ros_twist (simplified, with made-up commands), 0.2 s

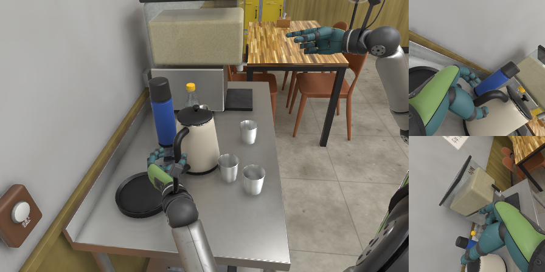R 530 -265 1269, 71 70 -6, 69 -71 -17, 72, tips 15 -12 123, 15 106 124, 6 44 74, -10 40 66, -21 39 60. L 628 140 1008, 53 -84 -10, -85 -53 -1, 55, tips 15 -11 124, 24 -82 126, 6 -82 125, -10 -40 66, -21 -39 60. Camera 85 456 1515, 63 -51 -58, -66 -75 -5

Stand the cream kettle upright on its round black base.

right_twist: {linear: {x: 0.000, y: 0.000, z: 0.000}, angular: {x: 0.00, y: 0.00, z: 0.00}}
right_gripper: {position: 0.072}
right_thumb: {thumb_x: 0.000, thumb_y: 0.000, thumb_z: 0.000}
right_index: {index_x: 0.000, index_y: 0.000, index_z: 0.000}
right_middle: {middle_x: 0.000, middle_y: 0.000, middle_z: 0.000}
right_ring: {ring_x: 0.000, ring_y: 0.000, ring_z: 0.000}
right_little: {little_x: 0.000, little_y: 0.000, little_z: 0.000}
left_twist: {linear: {x: 0.018, y: -0.025, z: -0.038}, angular: {x: 0.00, y: 0.00, z: 0.00}}
left_gripper: {position: 0.055}
left_thumb: {thumb_x: 0.000, thumb_y: 0.000, thumb_z: 0.000}
left_index: {index_x: 0.000, index_y: 0.000, index_z: 0.000}
left_middle: {middle_x: 0.000, middle_y: 0.000, middle_z: 0.000}
left_ring: {ring_x: 0.000, ring_y: 0.000, ring_z: 0.000}
left_little: {little_x: 0.000, little_y: 0.000, little_z: 0.000}
